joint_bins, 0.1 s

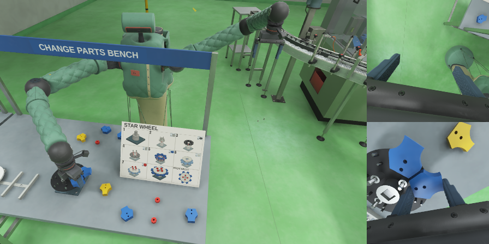R joints 95 28 -98 71 -84 86 -110, 966 -152 93, 0 0 -100, 46 89 0, 57. L joints 35 119 -11 98 119 -112 2, 418 739 514, 0 0 -100, 0 -100 0, 110. Torso joints 583. Base. Camera 1503 354 970, -75 -2 -66, -5 100 3

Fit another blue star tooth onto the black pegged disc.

127 128 128 127 128 128 128 110 128 128 128 128 128 128 128 255 128 128 128 128
